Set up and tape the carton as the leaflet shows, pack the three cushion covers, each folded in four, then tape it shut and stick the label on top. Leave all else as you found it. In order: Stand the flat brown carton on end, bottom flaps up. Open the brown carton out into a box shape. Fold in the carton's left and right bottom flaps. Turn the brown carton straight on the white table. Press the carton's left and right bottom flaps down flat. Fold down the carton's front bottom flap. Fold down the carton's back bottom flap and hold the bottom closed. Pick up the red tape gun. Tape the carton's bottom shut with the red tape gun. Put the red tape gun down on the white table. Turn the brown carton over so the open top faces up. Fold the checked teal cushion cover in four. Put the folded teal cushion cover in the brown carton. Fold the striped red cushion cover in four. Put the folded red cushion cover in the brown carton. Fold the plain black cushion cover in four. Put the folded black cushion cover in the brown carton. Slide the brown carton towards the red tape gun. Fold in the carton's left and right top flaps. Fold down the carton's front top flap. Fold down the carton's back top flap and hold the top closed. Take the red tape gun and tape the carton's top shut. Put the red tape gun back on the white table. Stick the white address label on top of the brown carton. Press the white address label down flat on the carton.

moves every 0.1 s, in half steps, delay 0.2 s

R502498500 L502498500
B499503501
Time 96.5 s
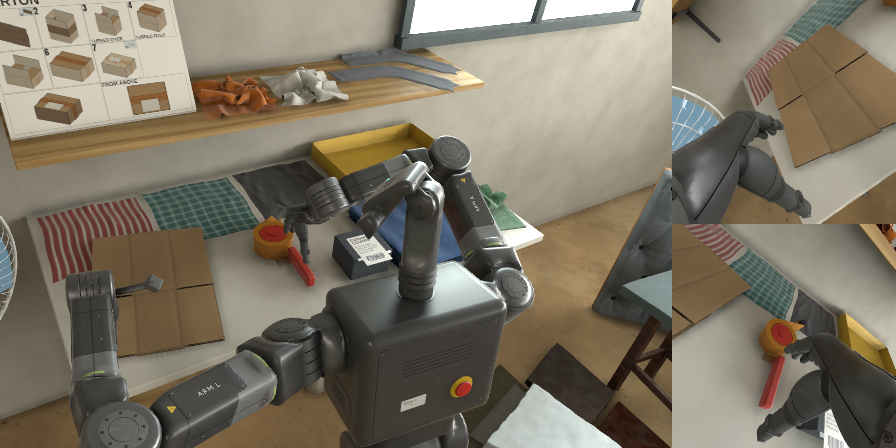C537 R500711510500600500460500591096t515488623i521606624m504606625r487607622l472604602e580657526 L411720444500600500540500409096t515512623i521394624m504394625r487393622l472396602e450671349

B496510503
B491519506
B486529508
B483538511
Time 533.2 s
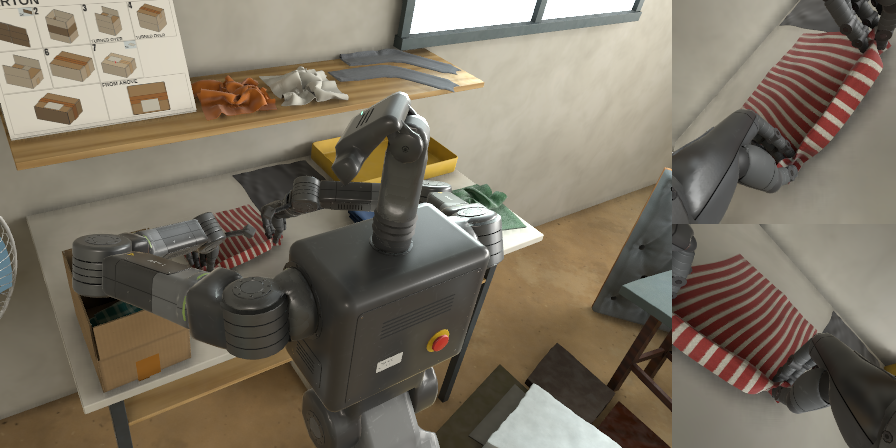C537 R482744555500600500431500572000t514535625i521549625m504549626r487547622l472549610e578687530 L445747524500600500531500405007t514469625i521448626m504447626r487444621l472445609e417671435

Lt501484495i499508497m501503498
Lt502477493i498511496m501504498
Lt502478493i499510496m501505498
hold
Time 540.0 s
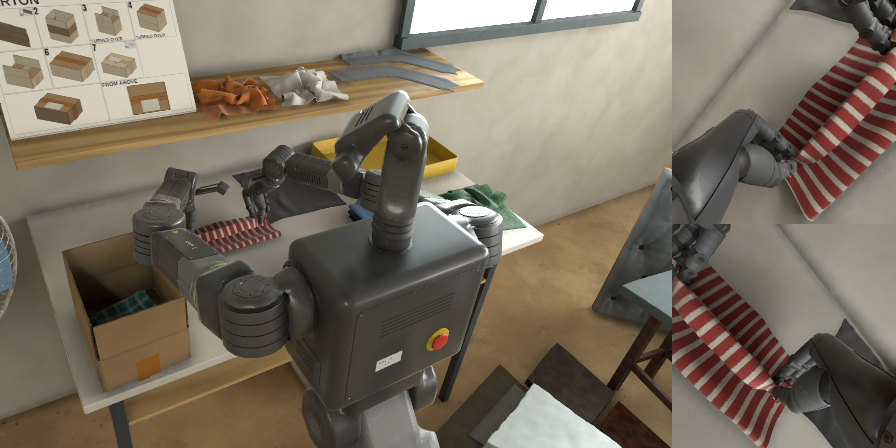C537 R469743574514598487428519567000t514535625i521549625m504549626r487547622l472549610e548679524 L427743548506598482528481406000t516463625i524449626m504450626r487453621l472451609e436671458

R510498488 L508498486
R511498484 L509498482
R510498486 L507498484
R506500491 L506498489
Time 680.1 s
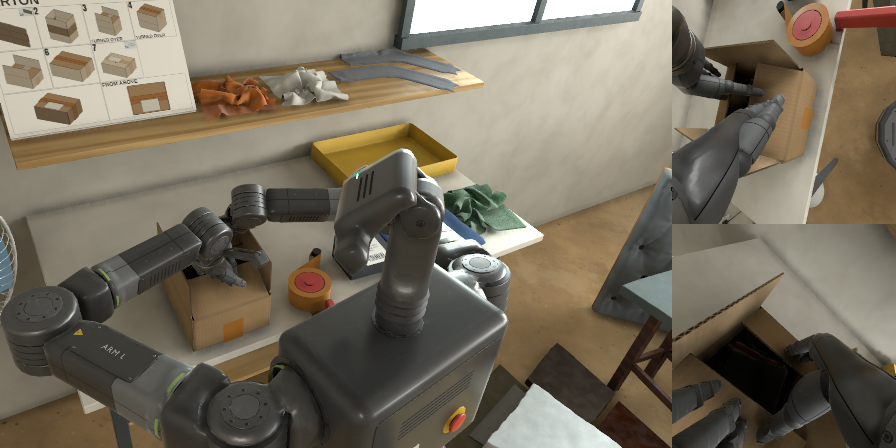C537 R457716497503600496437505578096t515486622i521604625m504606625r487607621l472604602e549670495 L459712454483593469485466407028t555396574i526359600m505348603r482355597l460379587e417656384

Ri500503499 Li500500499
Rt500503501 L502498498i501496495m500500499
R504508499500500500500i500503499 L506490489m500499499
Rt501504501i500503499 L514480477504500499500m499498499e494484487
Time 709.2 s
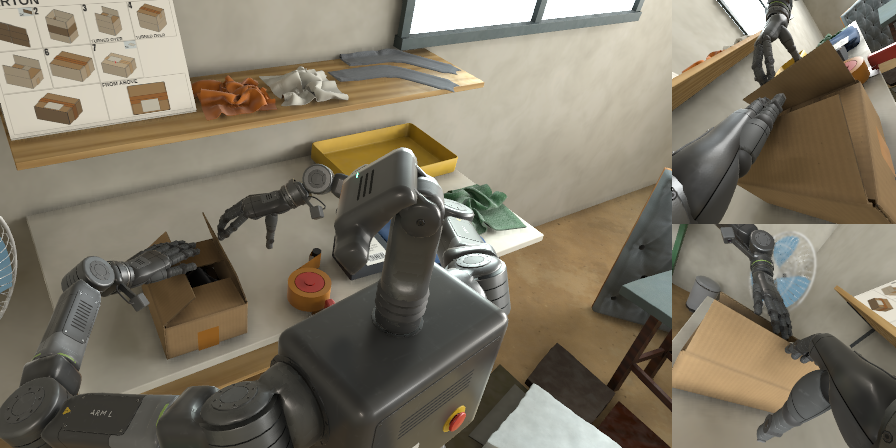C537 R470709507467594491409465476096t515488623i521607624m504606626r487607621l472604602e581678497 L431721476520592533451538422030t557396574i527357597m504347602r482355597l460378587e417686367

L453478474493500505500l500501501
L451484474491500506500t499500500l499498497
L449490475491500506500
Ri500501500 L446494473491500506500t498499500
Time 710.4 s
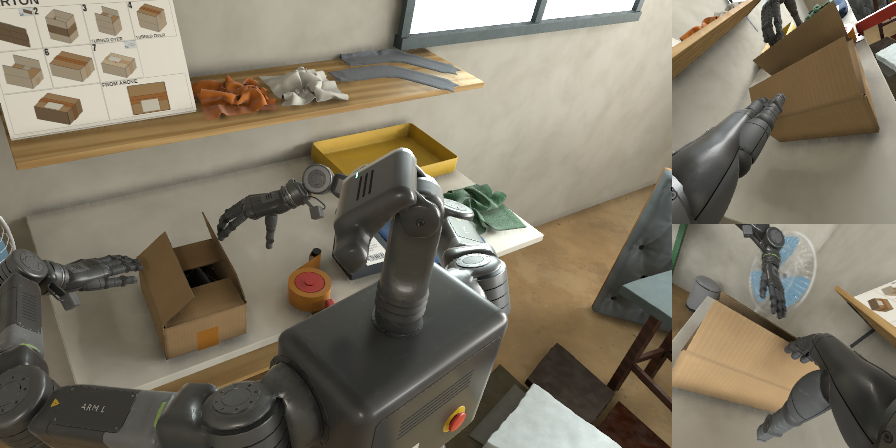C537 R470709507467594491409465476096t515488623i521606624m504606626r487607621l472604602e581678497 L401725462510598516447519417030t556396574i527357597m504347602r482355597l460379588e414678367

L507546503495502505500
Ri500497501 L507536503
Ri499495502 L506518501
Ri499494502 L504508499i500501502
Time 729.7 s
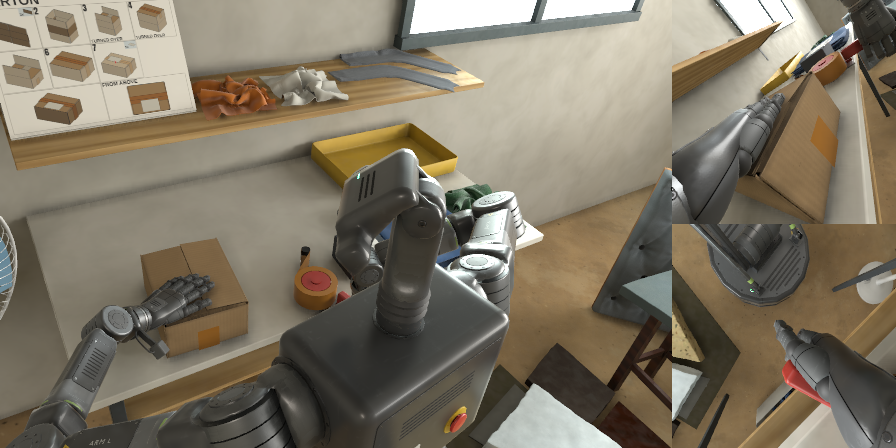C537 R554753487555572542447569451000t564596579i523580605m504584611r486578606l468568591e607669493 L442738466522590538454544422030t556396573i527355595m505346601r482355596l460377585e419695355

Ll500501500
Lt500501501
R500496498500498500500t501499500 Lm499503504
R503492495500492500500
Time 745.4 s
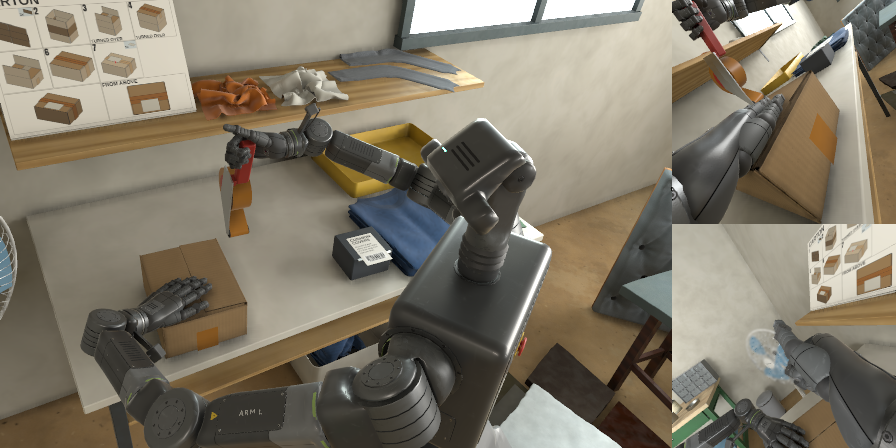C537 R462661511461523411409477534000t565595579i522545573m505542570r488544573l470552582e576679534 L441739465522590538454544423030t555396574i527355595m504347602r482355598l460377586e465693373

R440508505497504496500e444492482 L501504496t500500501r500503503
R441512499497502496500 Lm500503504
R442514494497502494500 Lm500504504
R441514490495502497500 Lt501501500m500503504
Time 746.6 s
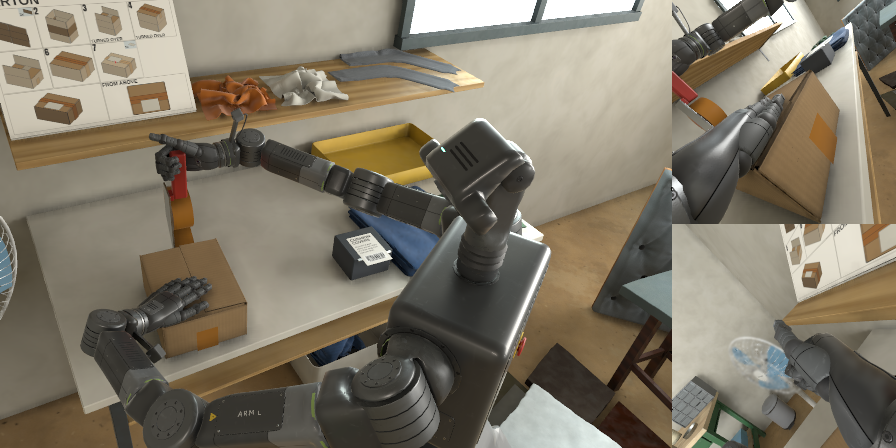C537 R422669508461512409408492539000t565595579i522544573m505542570r488544573l470552582e534673512 L440739465522590538454544423031t557396574i527355595m505346602r483355597l460377585e465693372

Lt498500501
Lm500504504
Lt498500501
R502496498502500500500
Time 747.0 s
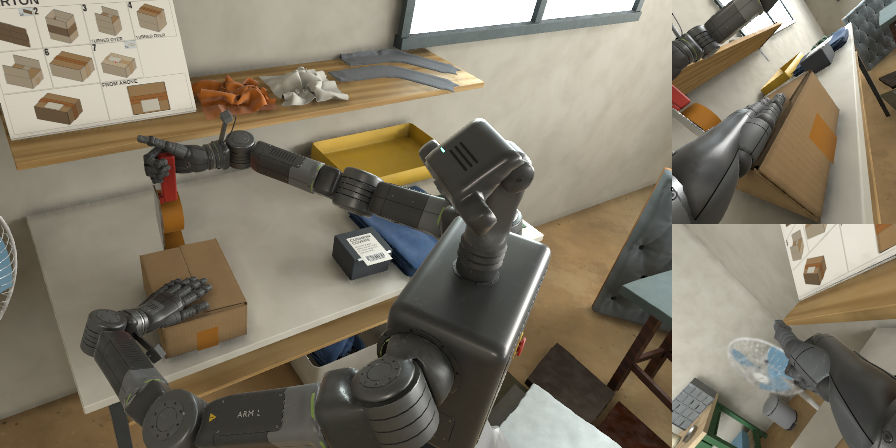C537 R419670507460512409408493539000t565595579i522544573m505542570r488544573l470552582e532672511 L440739465522590538454544423031t557396574i527355595m504346602r483355597l460377585e465693372

Lt498500501
R505494495502500498500 L501504496
R507494493500500498500 L501506496t497500501r499502503
R508496488498500498500
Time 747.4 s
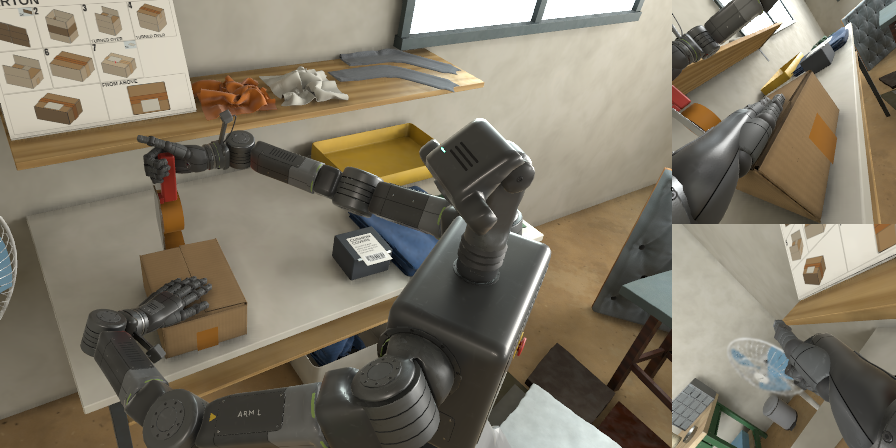C537 R419670507460512409408493539000t565595579i522544573m505542570r488544573l470552582e532672510 L441739465522590538454544423031t555396574i527355595m504347602r482355597l460377585e465693372

R509496484498500498500 Lm500504505
R510496486500500498500 Lt498500501r500502502
R510496486497500496500r500500497 Lr500502503
R506496487 Lt498499501r500502502
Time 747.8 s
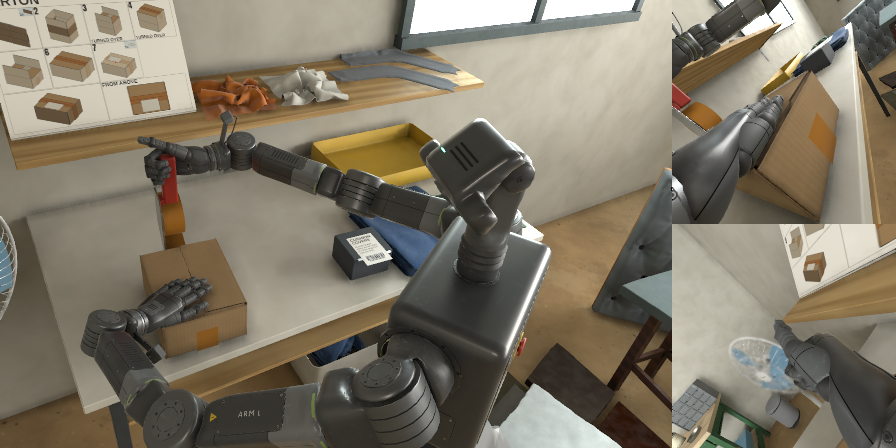C537 R420669505460510409408495540000t566595579i522544573m505542570r488544573l470552582e535675513 L441739465522590539454544423031t553396575i527355595m504346602r482355598l460377585e465693372

Lr500501501
R503492491 Lt497499500
R504484491498500498500 Lt498500500r500502502
R504480491
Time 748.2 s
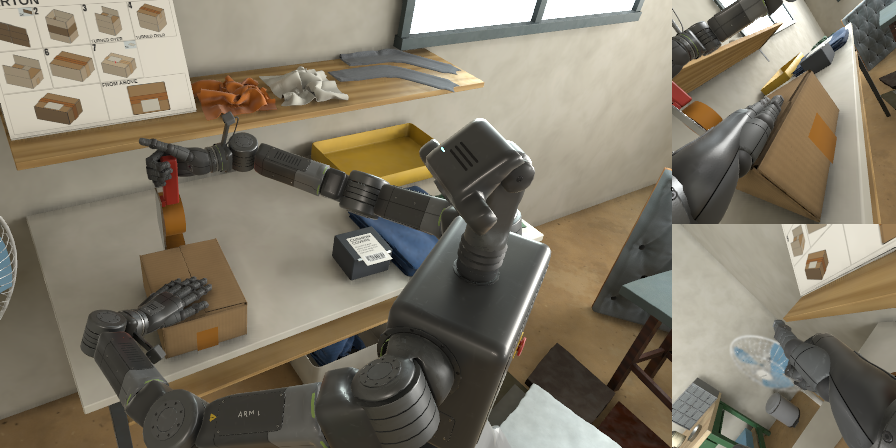C537 R421669504460511409408495539000t566594579i522544573m505542570r488544573l470552582e536675514 L440739465522590539454544423030t553395575i527355595m504346602r482355597l460377585e465693372

R504478491 Lt501501500
R504480489497502496500e503490508 Lt502501500r500503502
R504478489500502498500e506488509
R504478489e503490506 Lt501500500r499502502
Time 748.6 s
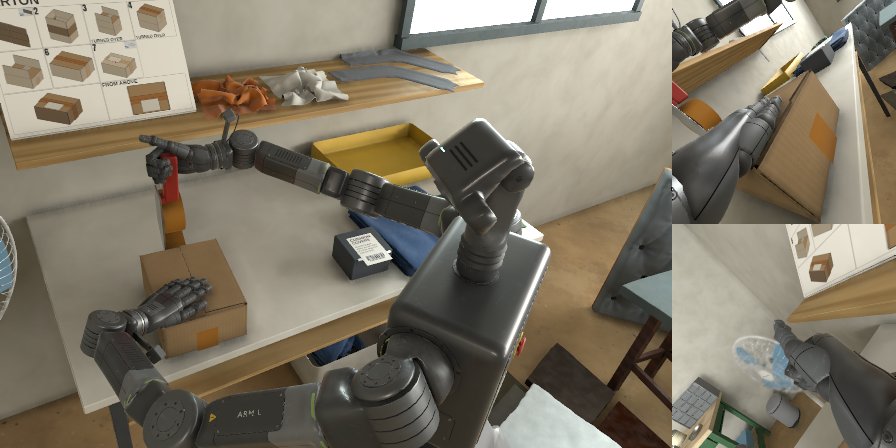C537 R421666503461511409408494539000t566594579i522544573m505542570r488544573l470552582e537674515 L440739465522590539454544423030t551395574i527355595m505346602r483355597l460377585e465693372

R504480491e501492506 Lr499503504
R504478491498500498500e501492504 Lt500500501
R504480489500500498500e501492504 Lt499500500r499503503
R504478489e503492504 Lr499502502
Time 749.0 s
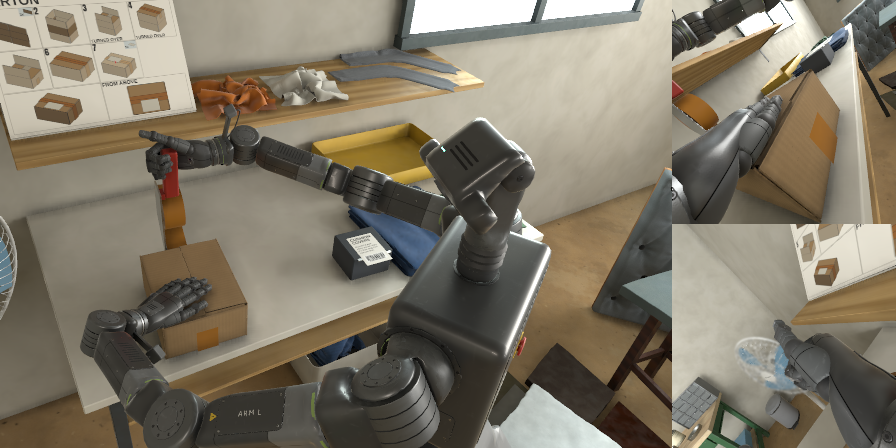C537 R422663502460512409408493539000t566594579i522544573m505542570r488544573l470552582e538673516 L440739465522590539454545423030t552395574i527355595m505346602r483355597l460377585e465693372

R504480491498502498500e503492504 Lm499504504
R503484493498502498500e503492504 Lr499503503
R503490493
hold
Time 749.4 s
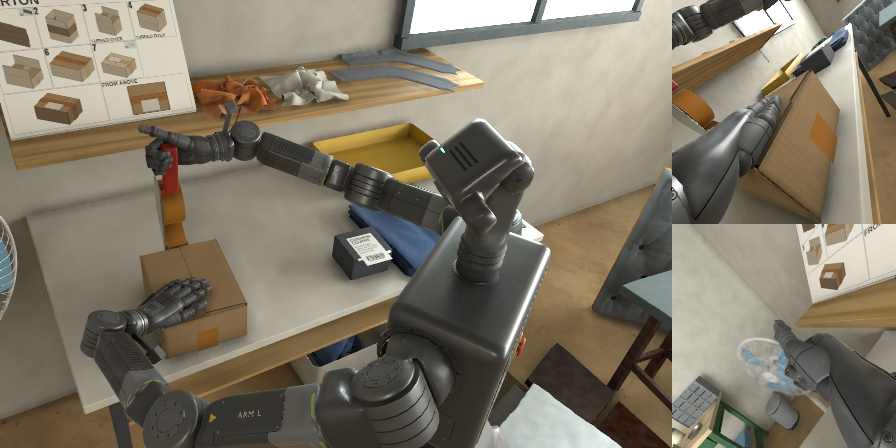C537 R422660500460513409408491539000t566594579i522544573m505542570r488544573l470552582e539672517 L440739465522590539454545423029t550395574i527355595m505347602r483355597l460377585e465693372

Lr499502503
hold
R503488493
R504480491500500498500
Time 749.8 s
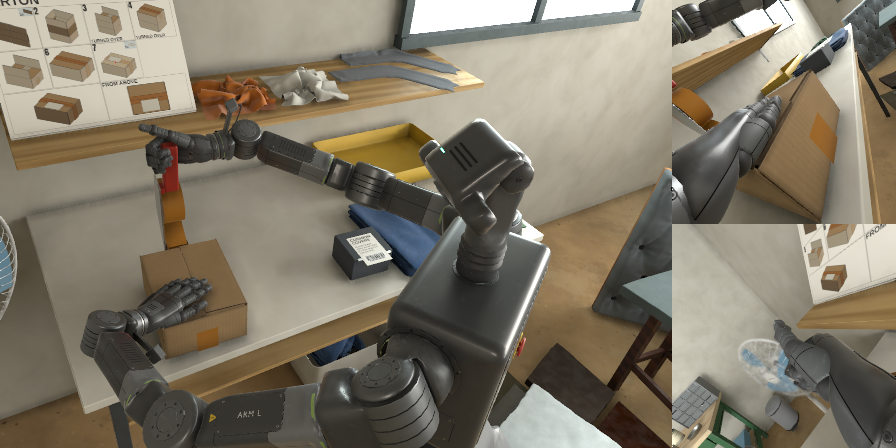C537 R422659500460514409408491539000t566594579i522544573m505542570r488544573l470552582e539672518 L441739465522590539454545423029t550395574i527355595m505347602r482355597l460377585e465693372

R505476485502500500500
R509480480502502500500
R510484478502502500500 Lr499502502
R511490480504502499500 Lm499504504
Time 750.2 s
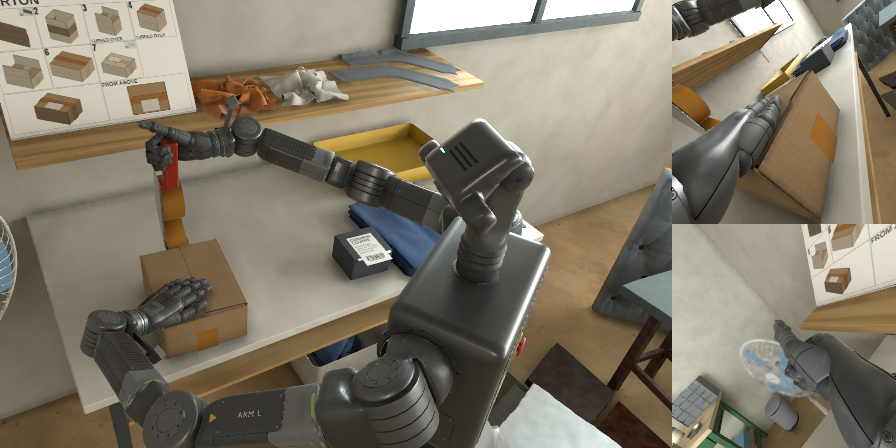C537 R423656498460515409408489538000t566594579i522544573m505542570r488544573l470552582e540670519 L440739465522590539454545423029t550395574i527355595m505347602r482355598l460377585e465693372

R512492477504500499500
R512494477504500501500
R512496477504500501500
R512500477504502501500 Lt501500501m499504505
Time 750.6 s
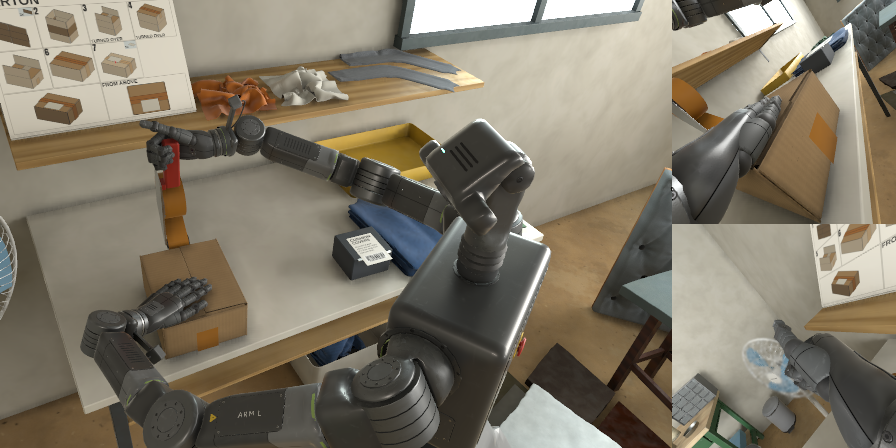C537 R425655495460518410408487538000t566594579i522544573m505542570r488544573l470552582e542670521 L441739465522590539454545423029t550395574i527355595m505347602r482355598l460377585e465693372

R512500477r500500497
R513500479502500502500
R511502480504500501500 Lt500501500
R511504480504500501500
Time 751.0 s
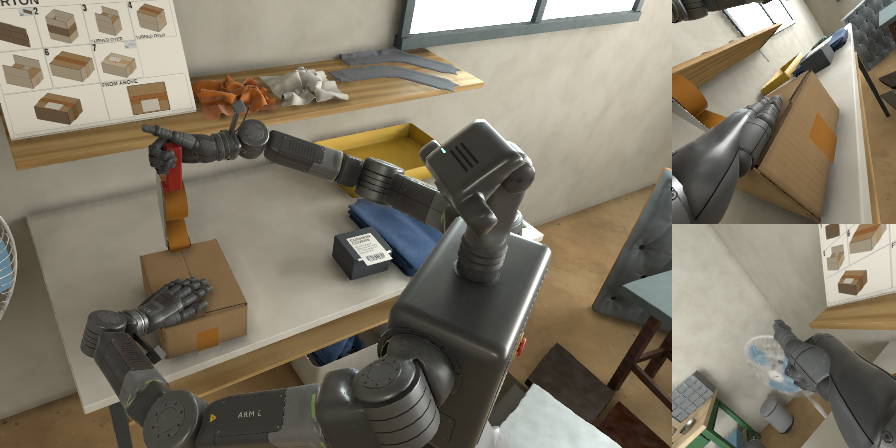C537 R428655490459520411409484538000t566594579i522544573m505542570r488544573l470552582e545671523 L441739465522590539454544423030t552395575i527355595m504346602r482355598l460377585e465693372

R512502477505500503500 Lt501501500r500502502
R512504477505500503500 Lt501500500
R511504480504500501500 Lt501500500
R511504480504500501500e505494505
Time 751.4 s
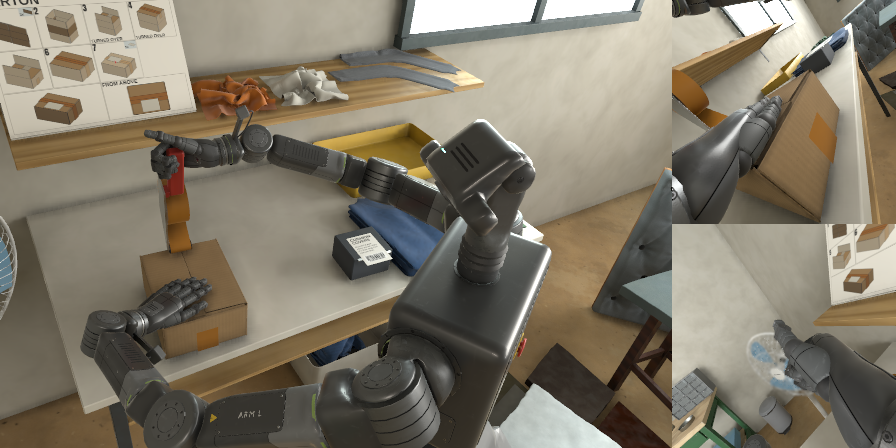C537 R429656486459522412409481537000t566594579i522544573m505542570r488544573l470552582e547671524 L441739465522590539454545423030t551395574i527355595m504346602r482355598l460377585e465693372

R512504477504500501500e509494506 Lt499500500r500502502
R512504477504500501500e507498505
R511504480502500502500e507496505
R511504480502500502500e505494505
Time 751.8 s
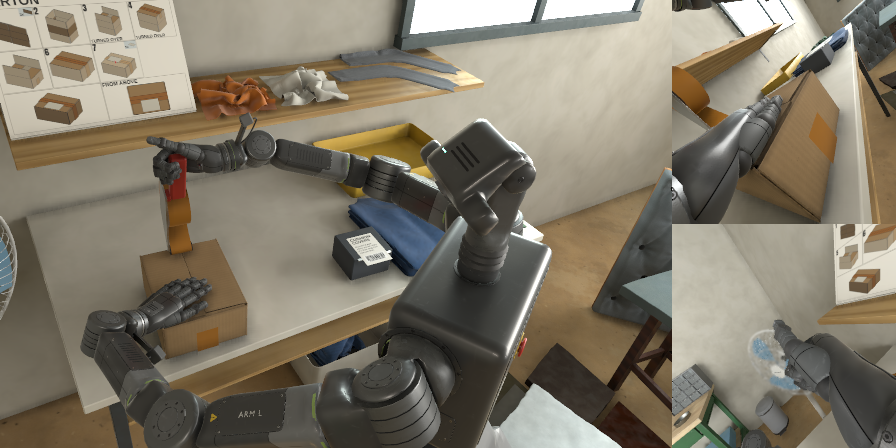C537 R431657482458525413410478537000t566594579i522544573m505542570r488544573l470552582e549670525 L441739465522590539454544423030t551395574i527355595m504346602r482355597l460377585e465693373

R513504479502500502500e507496505
R513504479504500501500e507496505
R513504479502500502500e505494505 Lr501502503
R510506478502500502500e505494505 Lm499505504
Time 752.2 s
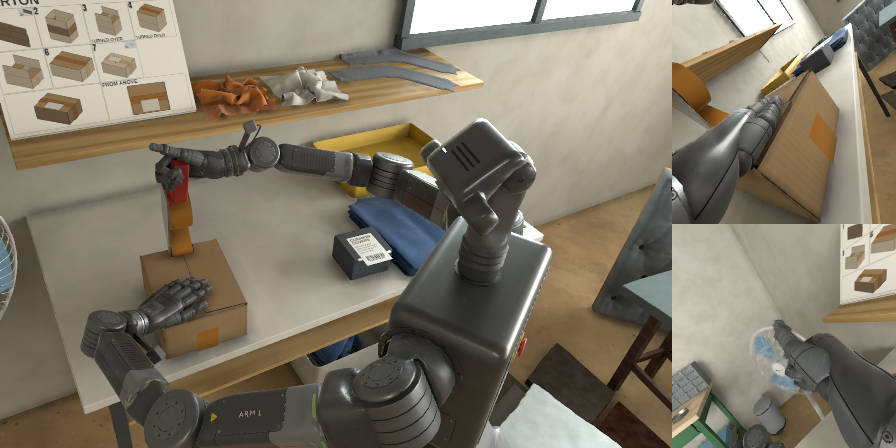C537 R433658478458528414410475536000t566594579i522544573m505542570r488544573l470552582e550669526 L441739465522590539454545423030t551395574i527355595m504346602r482355597l460377585e465693373

R507504484e502496502 L500504498
Lr500502502
R502500498498500500500 Lr500501501
Lt501500500m499504504r500501501
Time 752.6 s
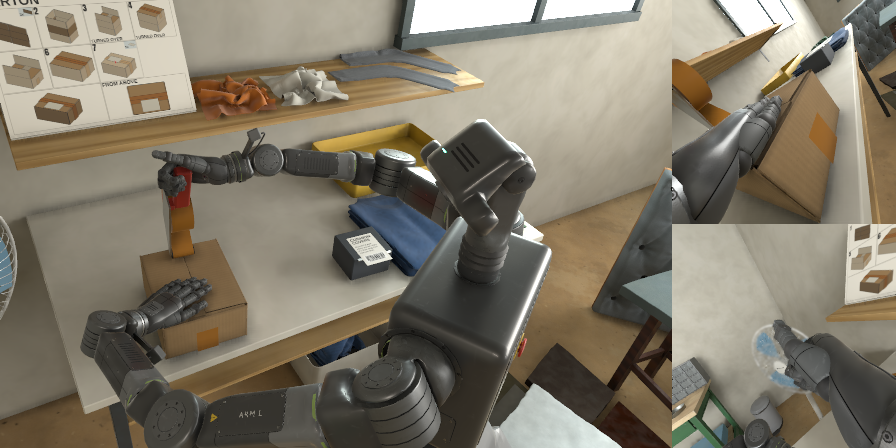C537 R435659474457530415410472535000t566594579i522544573m505542570r488544573l470552582e551667528 L441739465522590539454545423029t551395574i527355595m504347602r483355598l460377585e465693373

Lm499503504r500502502
R505502493e500496502
R509504482502500500500e505488505 Lt499500500m499504505
R512506475504500501500e503482506 Lm499506506
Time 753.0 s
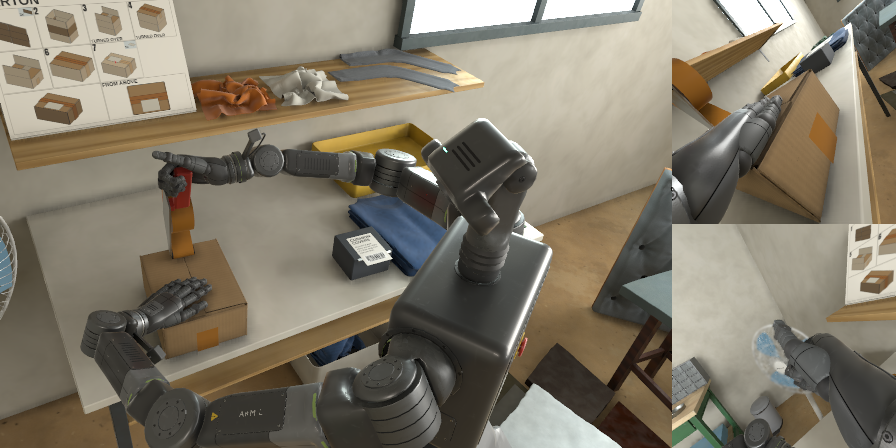C537 R435659474457530415411472535000t566594579i522544573m505542570r488544573l470552582e551667527 L441739465522590539454544423030t552395574i527355595m504347601r482355597l460377585e465693373

R512506475503500504500e501480504 Lm499505506
R513506473502500502500e503472506 Lm499505506
R513506473502500502500e501462504 Lt501500500
R513506469502498502500e498442502
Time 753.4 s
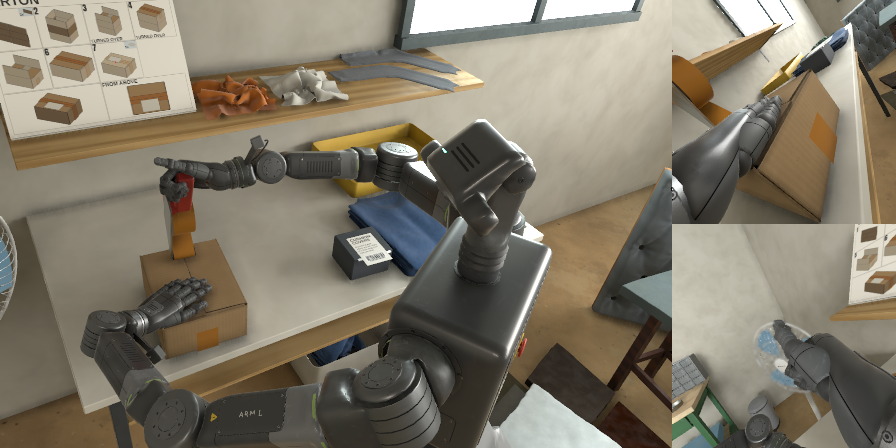C537 R437661469456533416411469534000t566594579i522544573m505542570r488544573l470552582e553661529 L440739465522590539454545423029t550395574i527355595m504347602r482355597l460377585e465693373

R513506471502498502500
R513506473502500502500 Lt499500500
R514508475502500502500
R514508475502500502500
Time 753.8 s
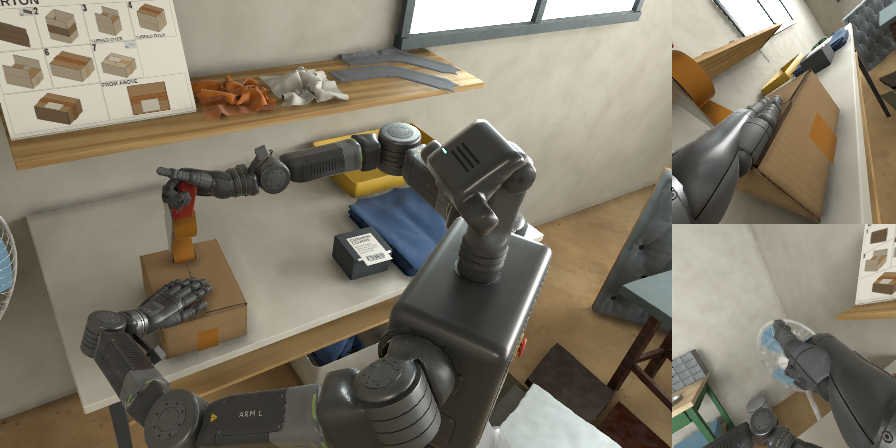C537 R440663464456535417412465532000t566594579i522544573m505542570r488544573l470552582e552645529 L440739465522589539454545423030t551395574i527355595m504347602r482355597l460377585e465693373

R514510477504500501500 Lt501500500
R513510473504500501500
R511510474504500501500
R512508475502500502500 Lm500505505
